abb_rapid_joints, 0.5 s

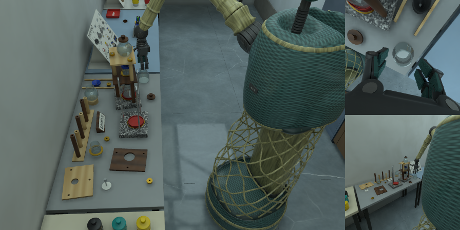R joints 151 51 -36 102 -36 -28 -17, 461 -764 878, 0 0 -100, -13 -99 0, 76. Torso joints 716. Base. Camera 993 786 1972, -32 -65 -69, -91 42 2
MoveAbsJ [151.2,51.1,-35.6,102.1,-36.4,-27.7,-17.4], vmax, fine, tool0;
g_MoveTo 76.2;
Set_torso [716.4];
Set_base [0.0,0.0,0.0];

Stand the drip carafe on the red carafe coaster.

MoveAbsJ [146.4,52.7,-33.1,101.2,-37.0,-24.4,-16.7], vmax, fine, tool0;
